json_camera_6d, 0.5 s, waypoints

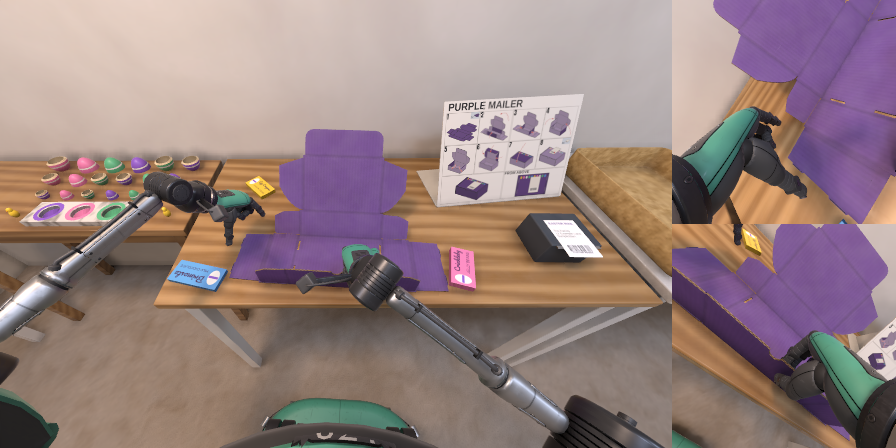R 34 126 565, 0 63 77, -8 -77 63, 0, tips 16 38 123, 20 51 124, 5 49 124, -13 47 121, -28 49 109. L -235 7 644, 0 67 74, -54 62 -56, 72, tips 15 12 123, 15 -106 124, 6 -43 74, -10 -40 66, -21 -39 60. Base. Head 3 43. Camera 550, 0 -66 -75
{"right": {"position": [0.034, 0.126, 0.565], "rotation": [-0.997, 0.067, -0.049, -0.083, -0.771, 0.632], "gripper": 0.000, "thumb": [0.016, 0.038, 0.123], "index": [0.020, 0.051, 0.124], "middle": [0.005, 0.049, 0.124], "ring": [-0.013, 0.047, 0.121], "little": [-0.028, 0.049, 0.109]}, "left": {"position": [-0.235, 0.007, 0.644], "rotation": [0.841, 0.401, -0.364, -0.542, 0.624, -0.563], "gripper": 0.072, "thumb": [0.015, 0.012, 0.123], "index": [0.015, -0.106, 0.124], "middle": [0.006, -0.043, 0.074], "ring": [-0.010, -0.040, 0.066], "little": [-0.021, -0.039, 0.060]}, "base": [0.000, 0.000, 0.000], "head": [0.054, 0.758]}

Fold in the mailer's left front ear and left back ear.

{"right": {"position": [0.035, 0.128, 0.569], "rotation": [-0.997, 0.066, -0.046, -0.081, -0.768, 0.635], "gripper": 0.000, "thumb": [0.020, 0.069, 0.107], "index": [0.019, 0.033, 0.115], "middle": [0.005, 0.042, 0.120], "ring": [-0.012, 0.044, 0.120], "little": [-0.028, 0.049, 0.109]}, "left": {"position": [-0.222, -0.009, 0.678], "rotation": [0.900, 0.326, -0.290, -0.437, 0.675, -0.595], "gripper": 0.071, "thumb": [0.015, 0.012, 0.123], "index": [0.015, -0.105, 0.124], "middle": [0.006, -0.043, 0.075], "ring": [-0.010, -0.040, 0.066], "little": [-0.022, -0.039, 0.061]}, "base": [0.000, 0.000, 0.000], "head": [0.054, 0.757]}
